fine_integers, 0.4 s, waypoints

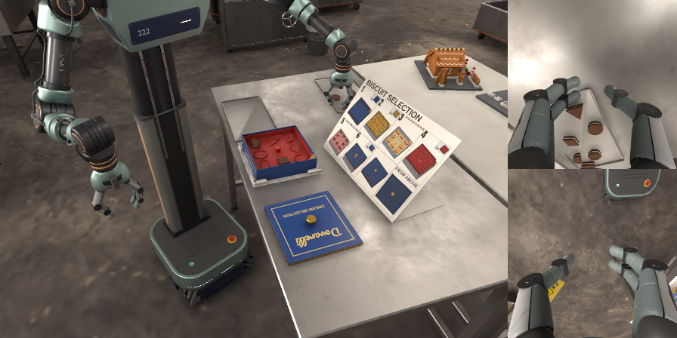R 402 -339 154, 0 0 -100, 0 100 0, 50, tips 0 -34 145, 12 33 146, -12 33 146. L 305 617 69, 0 -1 -100, -79 -61 1, 35, tips 0 26 145, 12 -26 147, -12 -25 147. Base. Camera 1137 -426 822, -62 44 -65, 60 80 -4
40161,-33927,15429,-9,-31396,14,4955,0,-3411,14537,1152,3254,14641,-1151,3254,14641,30549,61666,6870,28116,-13805,40,3463,0,2629,14541,1152,-2552,14704,-1151,-2537,14712,0,0,0

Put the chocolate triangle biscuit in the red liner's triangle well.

40163,-33919,15428,-8,-31396,7,4944,0,-3379,14509,1151,3278,14644,-1152,3278,14643,27778,70900,5180,27199,-15631,-8,3447,0,2633,14535,1151,-2540,14710,-1151,-2526,14718,5,15,2
